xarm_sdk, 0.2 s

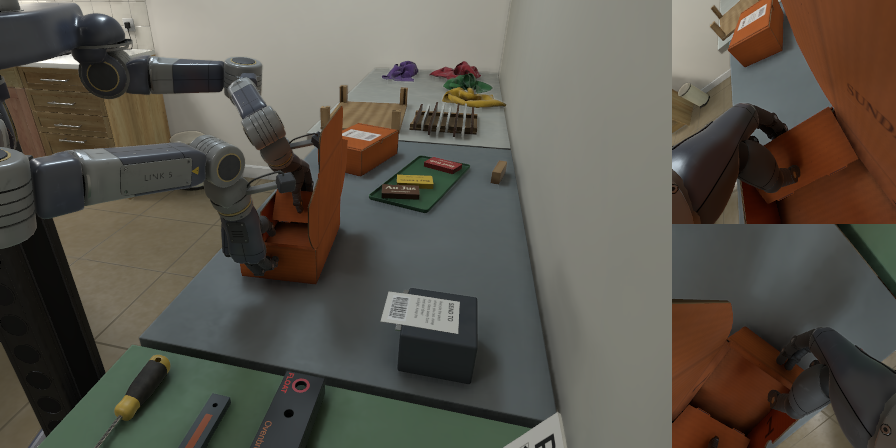R 490 -95 79, 17 80 -58, 0 -58 -81, 36, tips 15 21 124, 24 73 125, 6 73 126, -10 41 66, -22 39 59. L 525 123 64, 11 -6 -99, -16 -99 4, 34, tips 15 -22 125, 24 -71 126, 6 -71 125, -11 -40 66, -22 -39 60. Base. Camera 665 -838 539, -6 87 -48, 100 6 -1
right.set_servo_cartesian([490.3, -95.2, 78.8, -125.3, -5.7, -7.7])
right.set_gripper_position(322)
right.move_thumb(15.1, 21.2, 123.9)
right.move_index(23.5, 72.5, 125.1)
right.move_middle(6.4, 72.6, 125.8)
right.move_ring(-9.9, 40.6, 65.5)
right.move_little(-21.5, 39.4, 59.3)
left.set_servo_cartesian([524.9, 123.0, 64.5, 177.5, -6.8, -8.6])
left.set_gripper_position(303)
left.move_thumb(15.2, -22.1, 124.7)
left.move_index(23.7, -71.3, 125.9)
left.move_middle(6.2, -71.5, 125.2)
left.move_ring(-10.6, -39.6, 65.9)
left.move_little(-21.7, -38.7, 59.7)
base.move(0.0, 0.0, 0.0)

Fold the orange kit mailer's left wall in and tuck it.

right.set_servo_cartesian([490.6, -94.4, 78.4, -125.2, -5.7, -7.7])
right.set_gripper_position(325)
right.move_thumb(15.2, 21.1, 123.9)
right.move_index(23.6, 73.2, 125.1)
right.move_middle(6.3, 72.2, 125.9)
right.move_little(-20.8, 39.5, 58.8)
left.set_servo_cartesian([525.0, 125.0, 63.9, 179.6, -6.8, -8.4])
left.set_gripper_position(274)
left.move_thumb(15.3, -23.1, 124.6)
left.move_index(24.1, -70.6, 125.9)
left.move_middle(6.2, -66.5, 125.2)
left.move_ring(-9.6, -40.6, 65.9)
left.move_little(-21.5, -38.6, 59.7)
